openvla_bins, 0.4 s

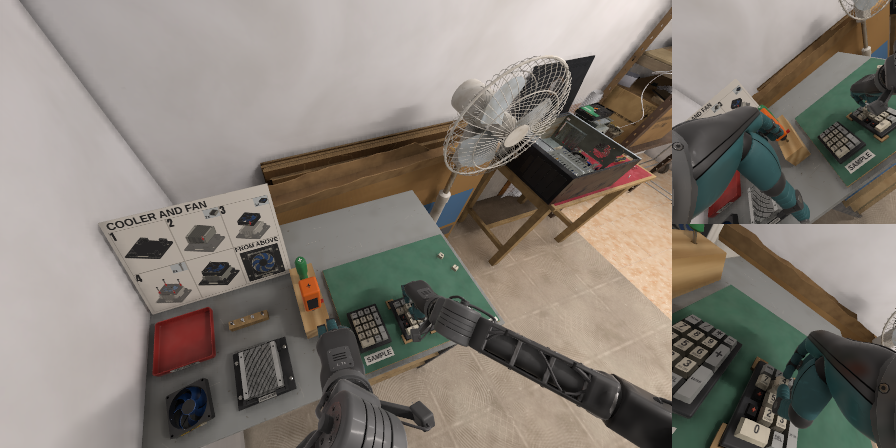R 207 233 760, 1 58 81, -25 -78 57, 4, tips 18 33 106, 18 59 108, 6 45 63, -10 43 56. L 16 254 497, 0 59 81, 23 78 -58, 96, tips 15 12 123, 21 -106 124, 4 -106 125, -13 -107 122. Base. Camera 799, 0 -59 -81

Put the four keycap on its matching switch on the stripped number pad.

119 142 121 127 121 119 0 128 128 128 128 128 128 128 128 128 128 128 128 128 128 128 128 128 128 255 128 128 128 128 128 128 128 128 128 128 128 128 128 128 128
